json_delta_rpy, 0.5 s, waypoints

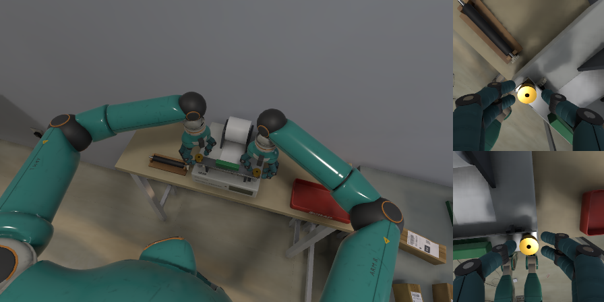R 496 -110 913, -1 0 -100, -4 -100 0, 34, tips 0 -26 146, 12 26 146, -12 26 146. L 493 90 914, 1 -1 -100, 71 -70 2, 37, tips 0 27 146, 12 -27 147, -12 -27 147. Base. Camera 107 -89 1586, 54 12 -84, 27 -96 4

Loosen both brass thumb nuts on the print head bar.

{"right": {"position": {"x": 0.0, "y": 0.0, "z": -2.0}, "grip": 0.15, "thumb": {"thumb_x": 0.0, "thumb_y": 4.6, "thumb_z": -0.9}, "index": {"index_x": 0.0, "index_y": -9.5, "index_z": 0.4}, "middle": {"middle_x": 0.0, "middle_y": -9.5, "middle_z": 0.4}}, "left": {"position": {"x": 0.0, "y": 0.1, "z": -3.0}, "rotation": {"roll": 0.5, "pitch": 0.0, "yaw": 0.0}, "grip": 0.05, "thumb": {"thumb_x": 0.0, "thumb_y": -9.9, "thumb_z": 0.0}, "index": {"index_x": 0.0, "index_y": 11.6, "index_z": 0.0}, "middle": {"middle_x": 0.0, "middle_y": 11.6, "middle_z": 0.0}}}
